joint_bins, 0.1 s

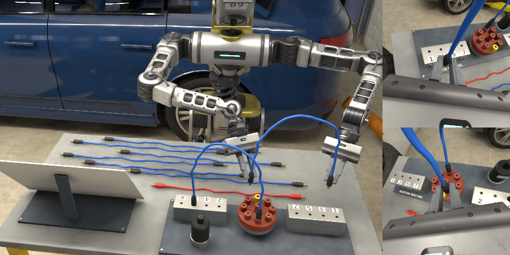R joints 86 10 -95 89 42 -60 70, 559 88 180, 68 32 -66, 42 -91 -1, 15. L joints 90 78 -103 104 86 -29 1, 530 338 163, 67 -32 -67, -43 -90 0, 15. Torso joints 466. Base. Camera 1454 17 970, -81 -10 -57, -12 99 0

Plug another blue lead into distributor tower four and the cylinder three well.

125 114 128 101 132 137 118 0 124 118 129 116 132 131 124 0 128 128 128 128
